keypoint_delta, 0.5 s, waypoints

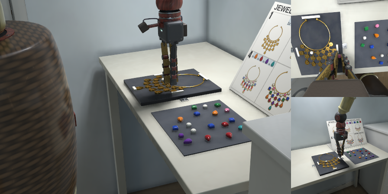R 58 397 1065, 0 100 -1, 26 -1 -97, 11. Camera 1246, -2 39 92, 100 6 0

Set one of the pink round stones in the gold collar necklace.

R509500552503500491498501512
